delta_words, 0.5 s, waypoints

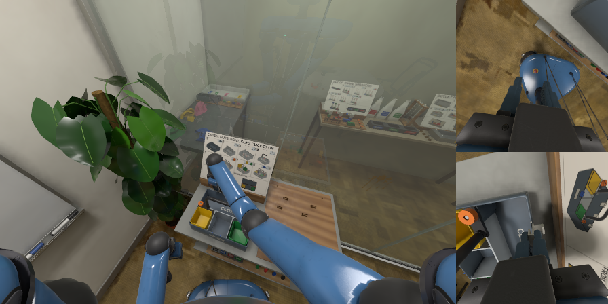R -61 748 467, 0 100 0, 34 0 94, 10. L -234 804 156, 0 100 5, 100 0 10, 36. Base. Camera 936, 0 71 71, 100 0 0

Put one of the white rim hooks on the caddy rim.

R right 2 down 17 tipaway 0 close 9 L right 0 B500500500
